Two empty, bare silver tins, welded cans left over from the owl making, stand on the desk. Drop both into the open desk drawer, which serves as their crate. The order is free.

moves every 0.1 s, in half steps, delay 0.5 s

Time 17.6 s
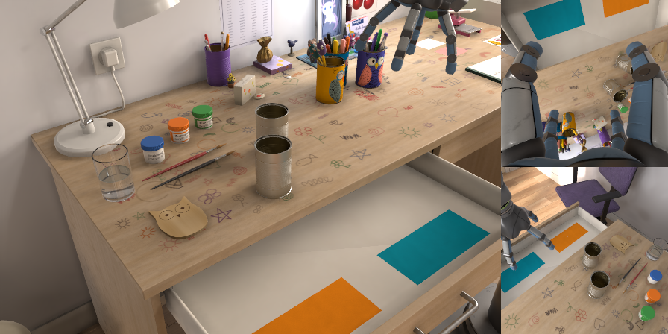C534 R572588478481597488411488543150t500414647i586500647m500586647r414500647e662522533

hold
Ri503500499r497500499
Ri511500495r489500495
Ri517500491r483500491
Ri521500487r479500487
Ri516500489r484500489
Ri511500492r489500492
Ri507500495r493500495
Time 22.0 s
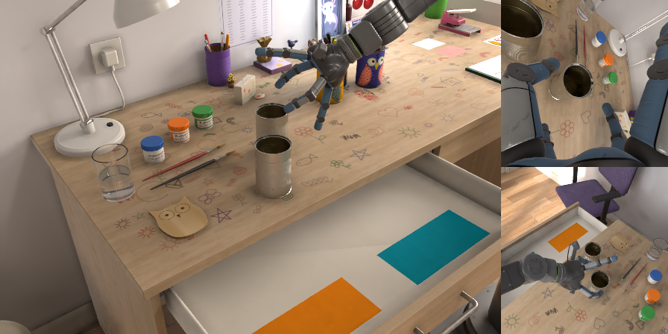C534 R517618502418557491489500599102t500441647i614500629m500559647r386500629e644551548

R471550490t500502500m500497500
R471548493501500496500t500507500m500492500
R477542491t500510500m500488500
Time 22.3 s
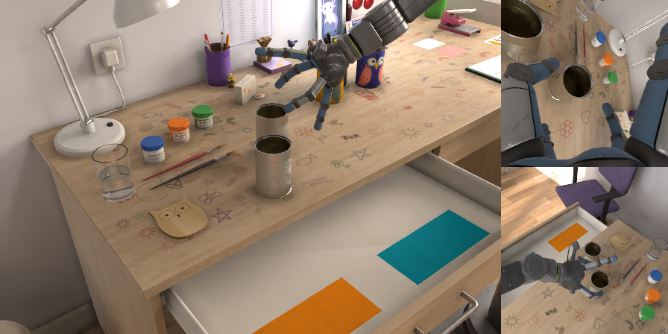C534 R517618502418557491489500599102t500441647i614500629m500559647r386500629e644551548

R485528494t500510500m500488500
R492516497501500498500t500511500m500488500
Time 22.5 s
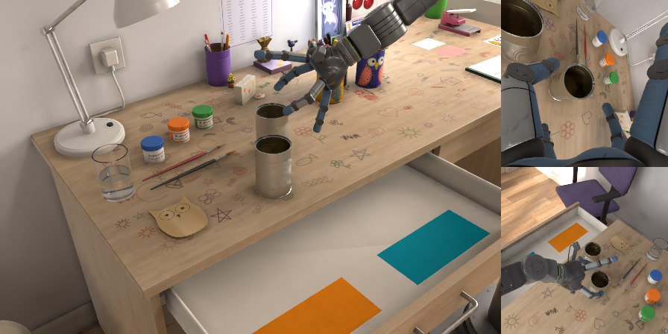C534 R516620501419557491489500599102t500441647i614500629m500559647r386500629e644552548

Rt500512500m500490500
Rt500504499i499500501m500494499r501500501
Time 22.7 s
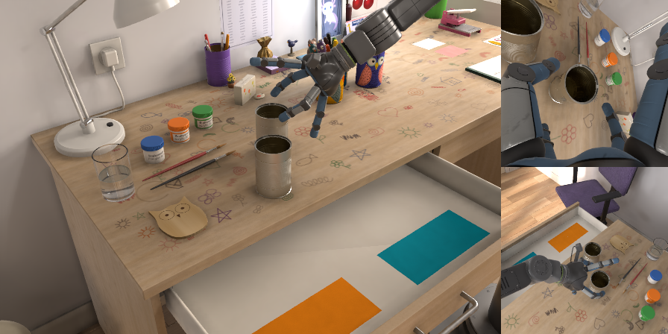C534 R514623501419558491489500599099t500442647i614500629m500558647r386500629e641554547

Rt500507498i495500504m500488497r505500504
Rt500511497i494500505m500482495r506500505
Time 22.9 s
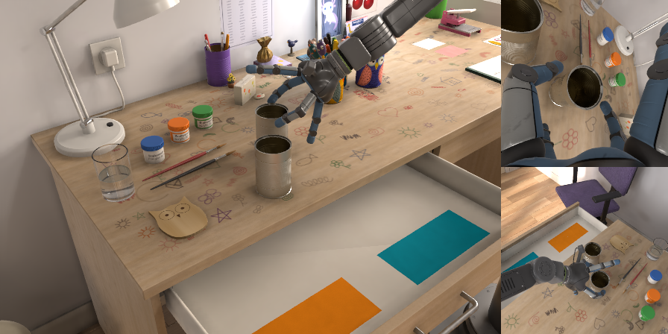C534 R512627500420559491489500599085t500449647i614500629m500550647r386500629e638556546

Ri494500505r506500505
Rt500512497i494500505m500483496r506500505
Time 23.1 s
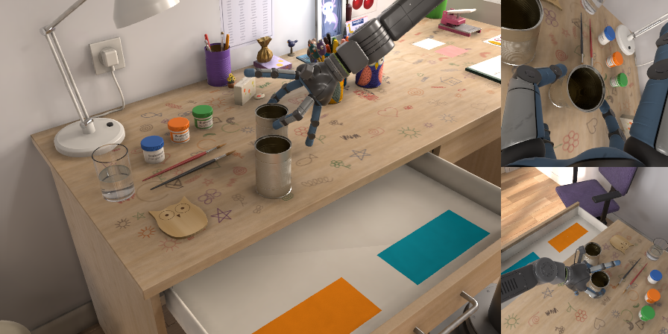C534 R512628500420559491489500599072t500456647i614500629m500544647r386500629e637557546

Rt500512497i494500505r506500505
Ri493500505r507500505
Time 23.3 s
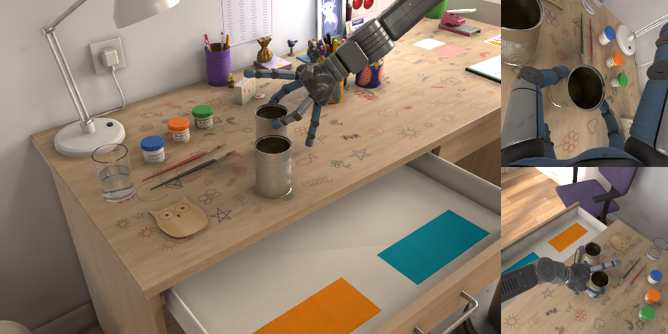C534 R512628500420559491489500599070t500457647i614500630m500543647r386500630e637557545

R499496502i493500504r507500504
R499482502
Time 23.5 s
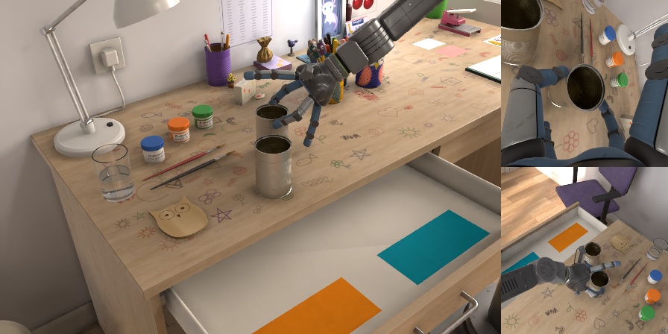C534 R512628500420560491489500599068t500457647i610500633m500541646r390500633e637557545

R499466502i495500503r505500503
R499452502i493500504r507500504
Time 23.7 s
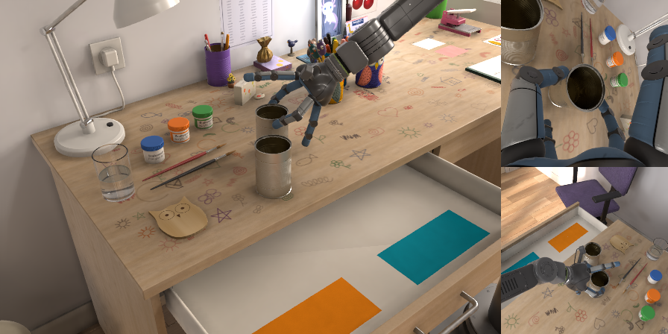C534 R512628500420560491489500599068t500458647i607500636m500541646r393500636e637557545

R499448502
R499458502
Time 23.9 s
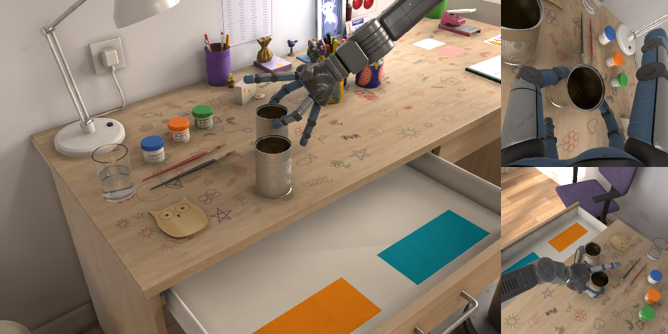C534 R512628500420560491489500599068t500458647i603500639m500541646r397500639e637557545

hold
hold
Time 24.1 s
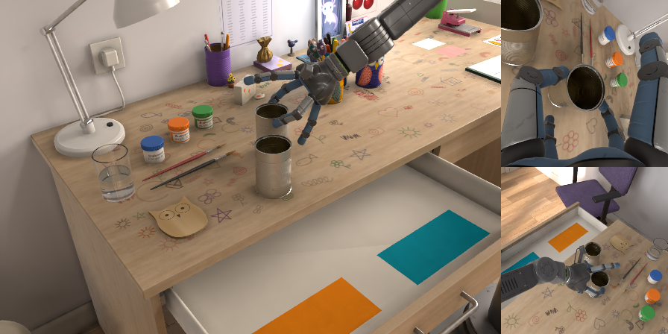C534 R512627500420560491489500599068t500458647i599500641m500541646r401500641e637557545

hold
hold
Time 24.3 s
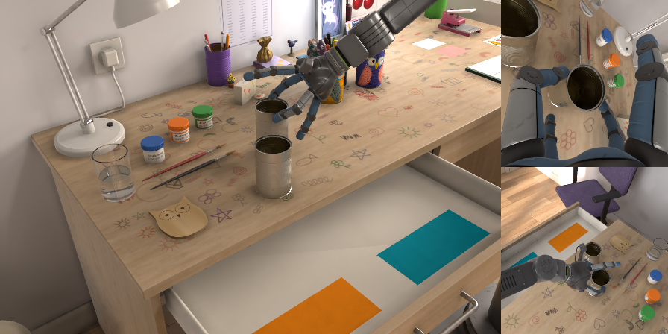C534 R512623500420559491489500599068t500458647i595500643m500541646r405500643e638554545

hold
R514500483500502500500
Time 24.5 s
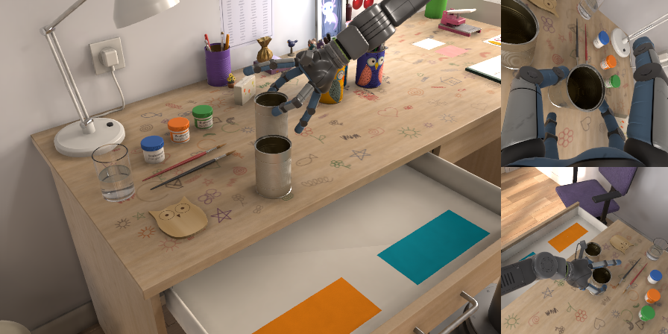C534 R511620500420560491489500599068t500458647i593500644m500541646r407500644e639551544

R532500464500504500500
R555500436500508500500
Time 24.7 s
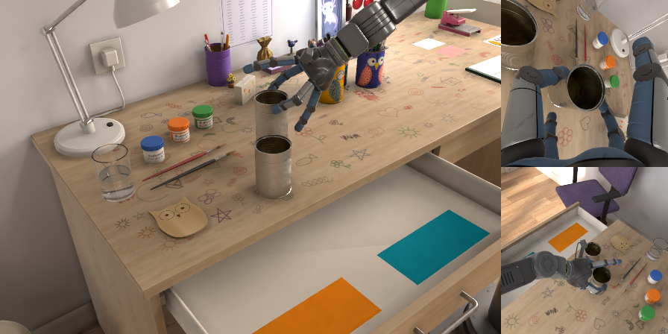C534 R511619500420560491489500599068t500458647i593500644m500541646r407500644e639551543

R574500415500510500500
R590498396500512500500
R599498386500512500500
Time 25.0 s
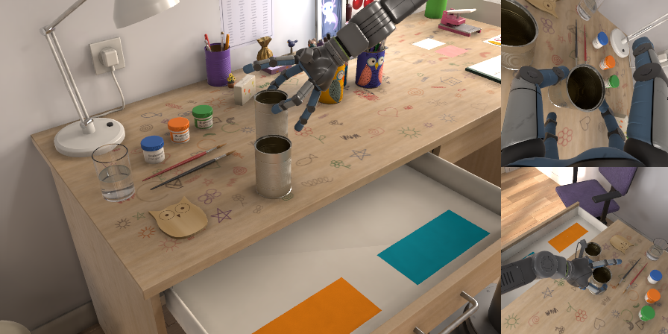C534 R511619500420560491489500599068t500458647i593500644m500541646r407500644e639550543

R605500380500512500500
R606500379500512500500e477488470
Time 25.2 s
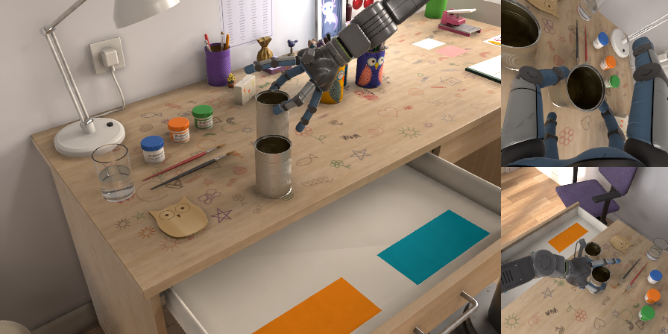C534 R513619499420560492490500599068t500458647i593500644m500541646r407500644e639550543

R607500377500512500500e469490460
R606502379500514500500
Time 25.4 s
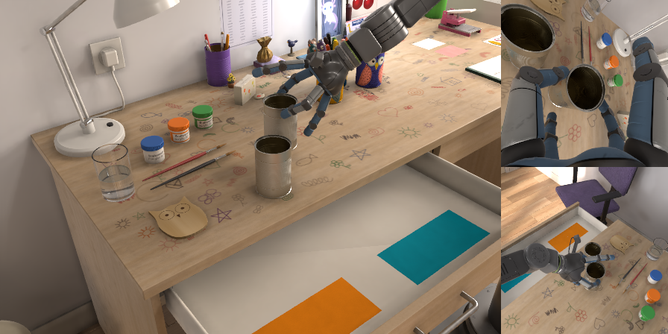C534 R518619493420560494492500600068t500458647i593500644m500541646r407500644e640550544

R605516380500514500500
R598538388500512500500
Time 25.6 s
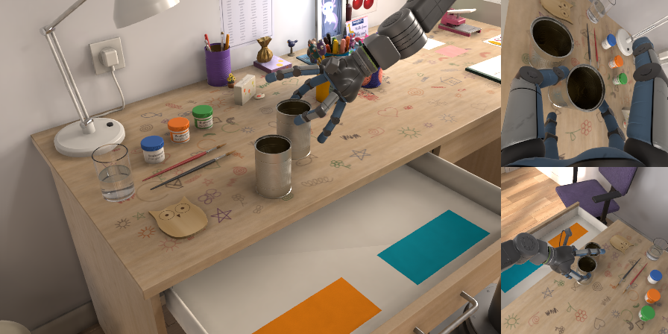C534 R525619485420560496495500600068t500458647i593500644m500541646r407500644e640548543

R583574406500508500500
R563608429
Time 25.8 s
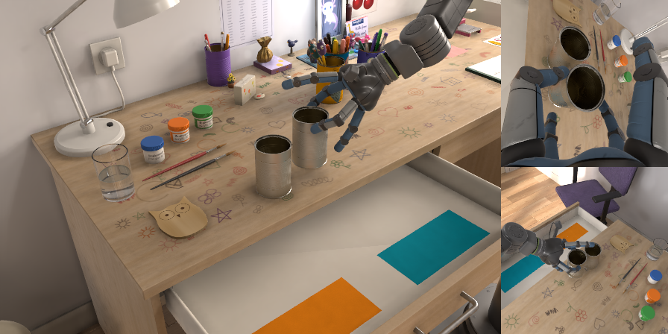C534 R533619476420560499498500600068t500458647i593500644m500541646r407500644e639547541

R538632458e430580453
R520642477e439586461
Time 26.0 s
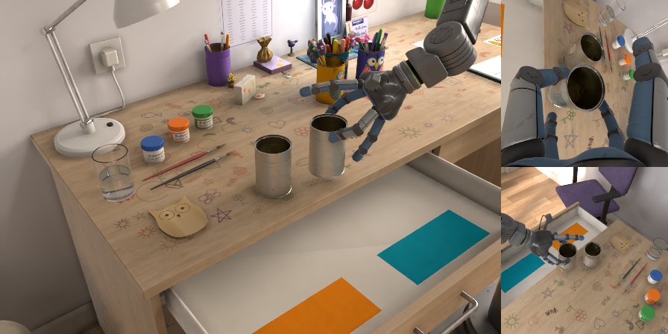C534 R541619467420560501502500600068t500458647i593500644m500541646r407500644e636547538

R508632491e452564457
R505616496e463546458
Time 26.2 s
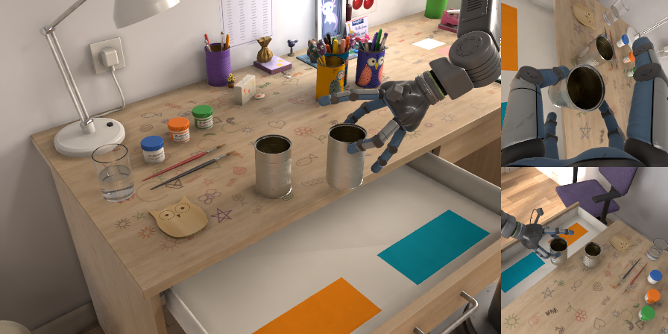C534 R548621458420560504505500600068t500458647i593500644m500541646r407500644e632546533

R503588499e473532465
R503564499
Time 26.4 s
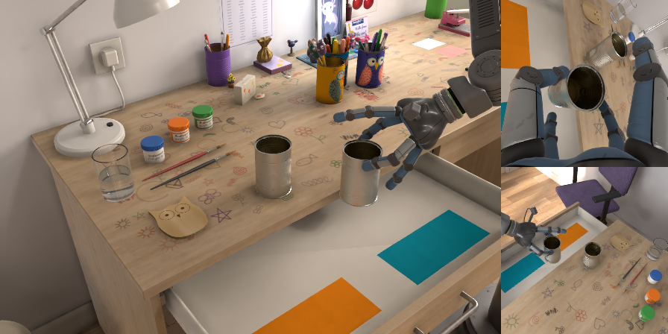C534 R554628452420559506507500600068t500458647i593500644m500541646r407500644e627549528

R502538501
hold
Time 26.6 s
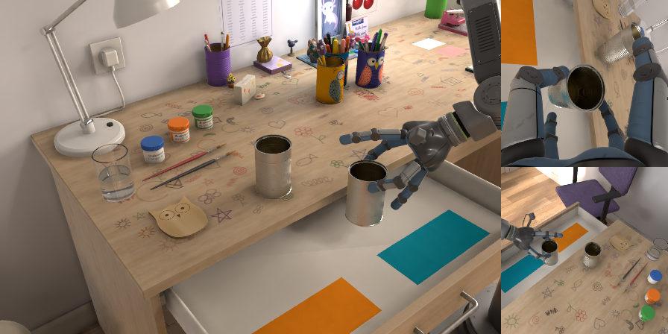C534 R556638450420559506507500600068t500458647i593500644m500541646r407500644e622556524

hold
R500502500
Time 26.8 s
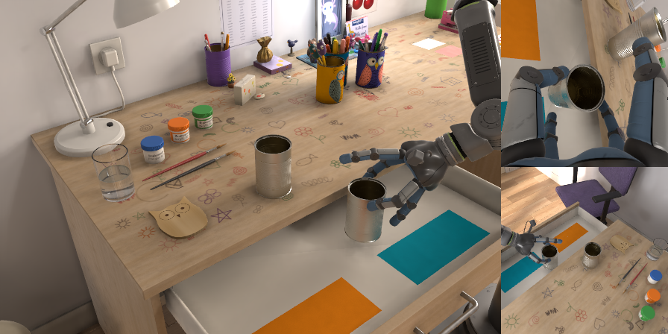C534 R556647449420559506507500600068t500458647i593500644m500541646r407500644e618560521

hold
hold
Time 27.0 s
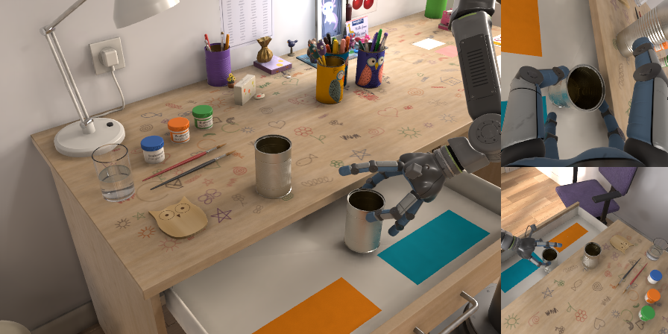C534 R556653449420559506507500600068t500458647i593500644m500541646r407500644e617562519

R500500500t500506499m500491498
Rt500499500m500499500
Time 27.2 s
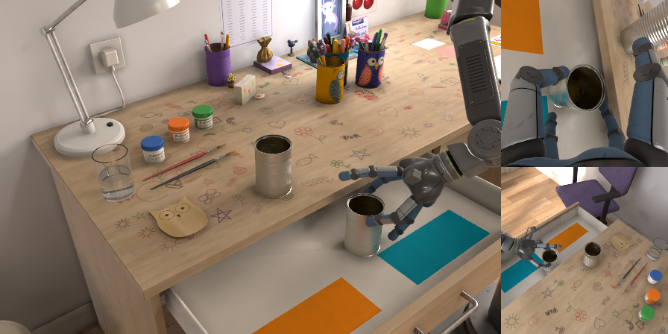C534 R556656449420559506507500600068t500458647i593500644m500541646r407500644e616563519

Rm500501500
Rt500499500m500502500
Rt500498500m500502500
Rt500497500m500502500
Rt500492500i509500495m500508500r491500495
R500498500t500488500i513500492m500513500r487500492
Rt500489500i513500491m499513500r487500491
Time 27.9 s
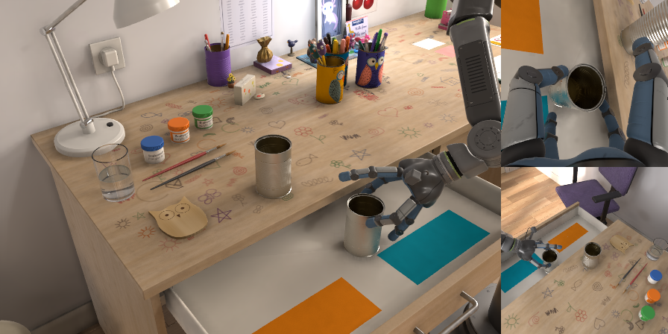C534 R557656449420560506507500600071t500456647i593500644m501543647r407500644e616563519

Ri512500491r488500491
Ri510500492r490500492
R500498500
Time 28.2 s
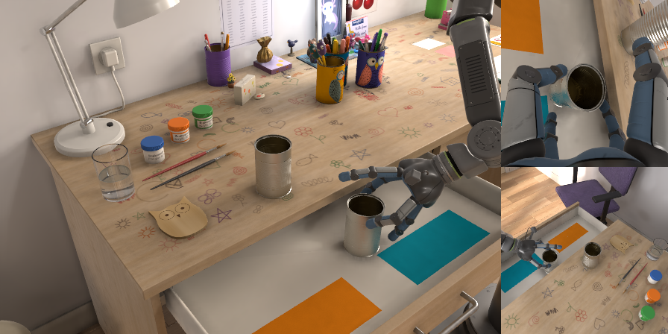C534 R557656449420560506507500600075t500454647i593500644m501545647r407500644e616563519

Ri505500496m500501500r495500496
hold
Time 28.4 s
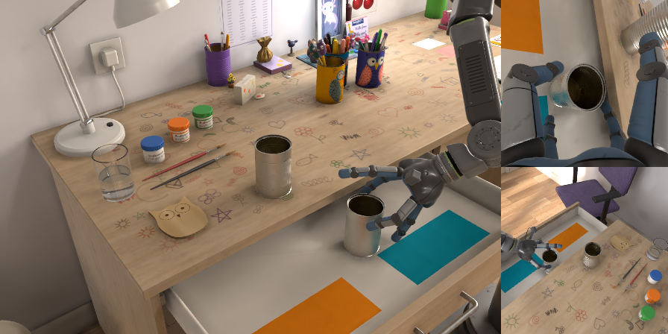C534 R556656449420560506507500600091t500446647i602500639m501553647r398500639e616563519

hold
hold
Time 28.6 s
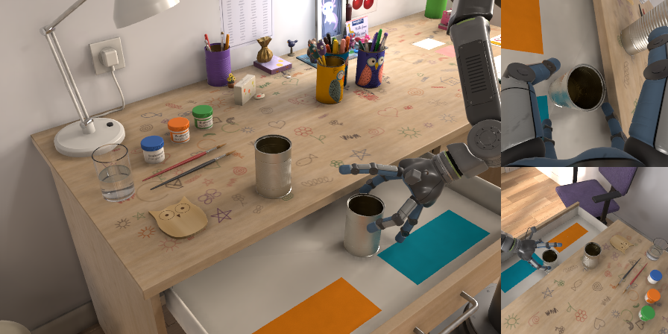C534 R557655449420560506507500600100t500442647i608500634m500558647r392500634e616563519

R504480501
R510456500
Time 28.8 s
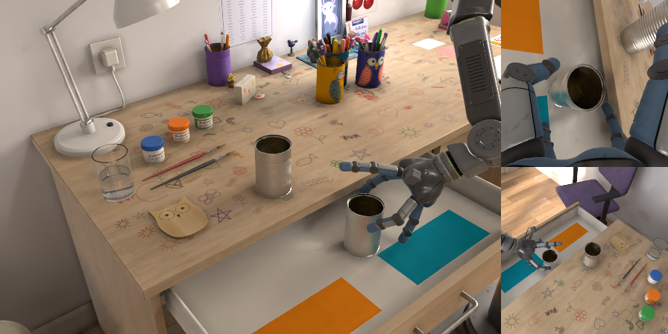C534 R557655449420560506507500600101t500441647i612500631m500559647r388500631e616563519

R518422498
R526396498
R527374499
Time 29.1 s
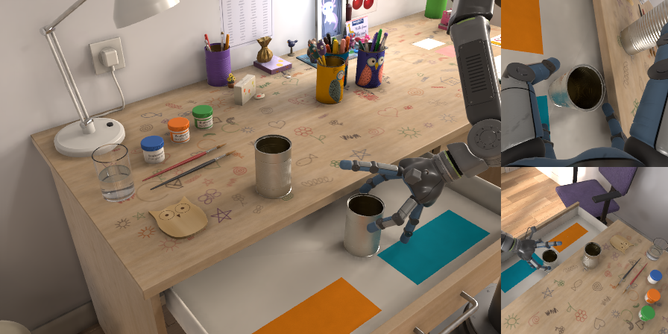C534 R557655449420560506507500600101t500441647i615500629m500559647r385500629e616563519

R519362503
R488366514500498500500
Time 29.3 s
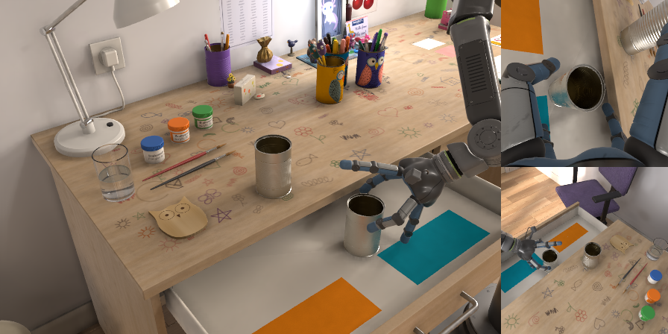C534 R557655449420560506507500600101t500441647i615500629m500559647r385500629e616563519

R453378526502494501500
R413410540501488503500e553464543
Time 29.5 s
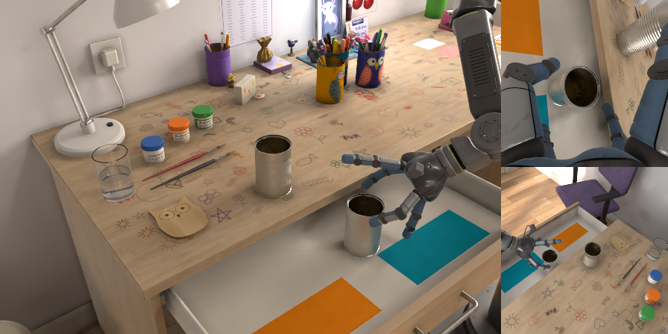C534 R558650449420560506507500600101t500441647i615500629m500559647r385500629e618560520

R385442548501484503500e536492544
R365468553501482503500e516514540
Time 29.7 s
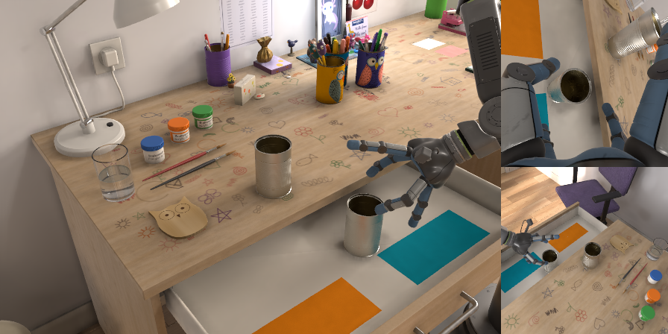C534 R560642449420560506507500600101t500441647i615500629m500559647r385500629e621553521

R358482556499482504500
R358488556499482504500
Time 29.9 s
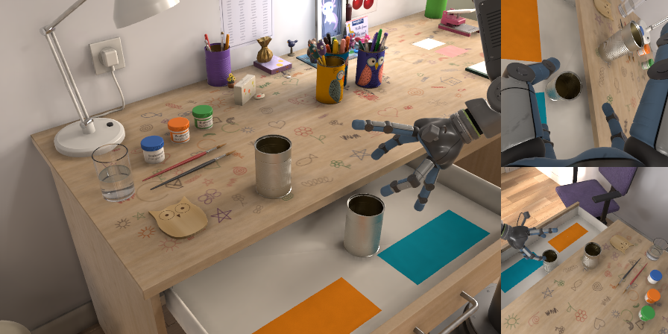C534 R560631450420560505507500600101t500441647i615500629m500559647r385500629e626546523

R366492554499482504500
R386494546501484503500
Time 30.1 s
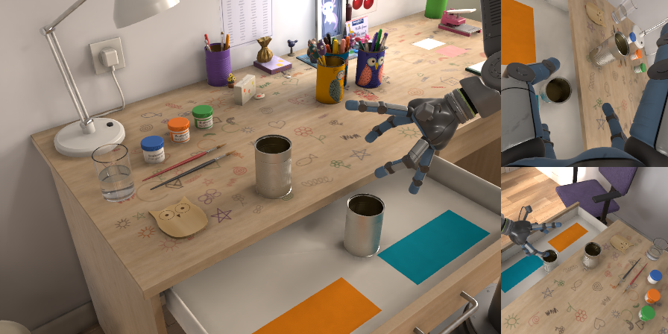C534 R555623452420559504505500600101t500441647i615500629m500559647r385500629e630542526

R409496538501488503500
R441496523499492502500
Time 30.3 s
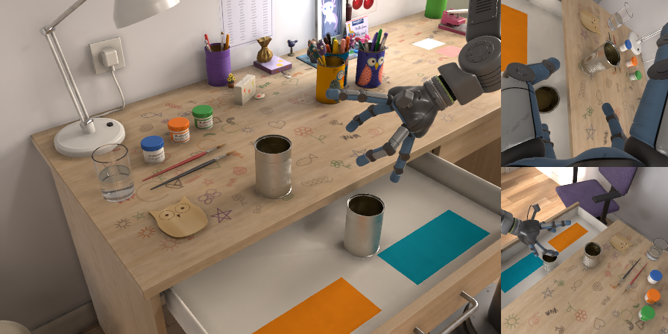C534 R546620455419559501500500600101t500441647i615500629m500559647r385500629e632542529

R468498512
hold
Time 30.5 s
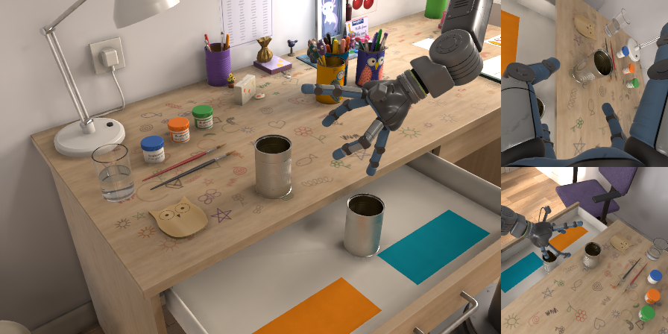C534 R535619459419558497496500600101t500441647i615500629m500559647r385500629e632544531

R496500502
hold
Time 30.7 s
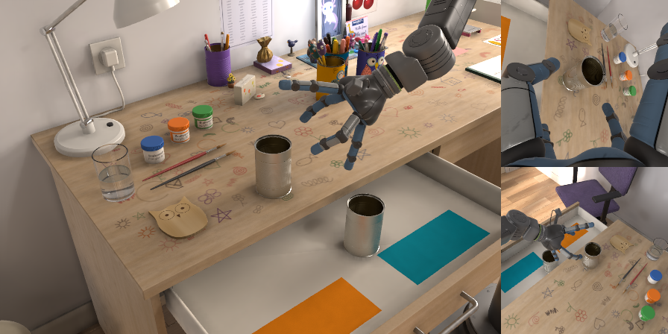C534 R526618463419558493491500600101t500441647i615500629m500559647r385500629e631546532

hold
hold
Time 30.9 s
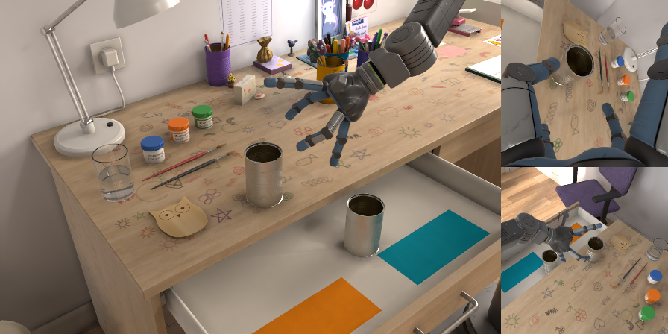C534 R520618465419557491489499599101t500441647i615500629m500559647r385500629e630547531

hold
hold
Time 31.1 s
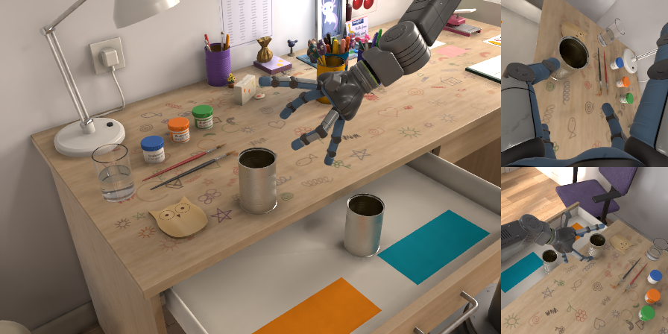C534 R518618466419557490488500599101t500441647i615500629m500559647r385500629e630548532

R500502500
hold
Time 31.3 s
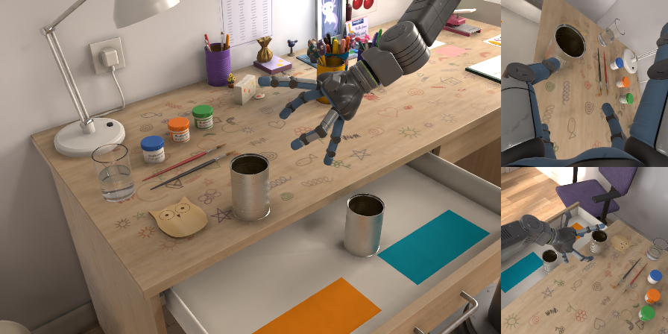C534 R518618466419557490488500599101t500441647i615500629m500559647r385500629e630548532

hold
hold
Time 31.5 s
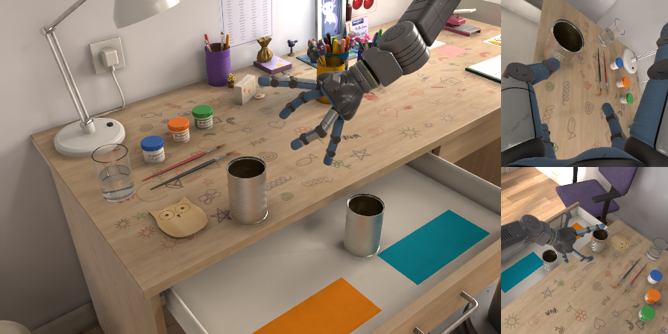C534 R518618466419557490488500599101t500441647i615500629m500559647r385500629e630548532

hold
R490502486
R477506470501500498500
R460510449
